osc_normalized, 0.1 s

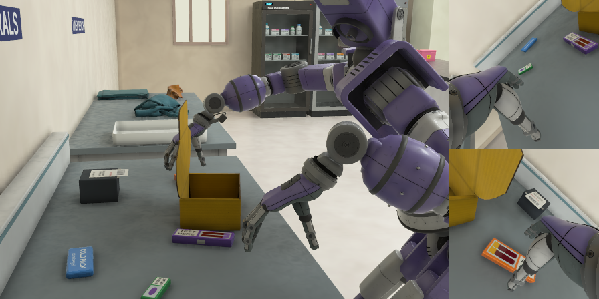R 596 -336 869, 0 0 -100, 88 48 0, 96, tips 15 -12 123, 21 106 124, 4 106 125, -13 107 122. L 294 383 926, 0 0 -100, -100 0 0, 96, tips 15 12 123, 21 -106 124, 4 -106 125, -13 -107 122. Base. Camera 314 1252 1311, 9 -97 -24, -100 -10 0

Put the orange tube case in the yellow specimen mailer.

[0.000, 0.000, 0.000, 0.000, 0.000, 0.000, -1.00, 0.000, 0.000, 0.000, 0.000, 0.000, 0.000, 0.000, 0.000, 0.000, 0.000, 0.000, 0.000, 0.000, 0.000, 0.000, 0.000, 0.000, 0.000, -1.00, 0.000, 0.000, 0.000, 0.000, 0.000, 0.000, 0.000, 0.000, 0.000, 0.000, 0.000, 0.000, -0.003, 0.032, -0.002]
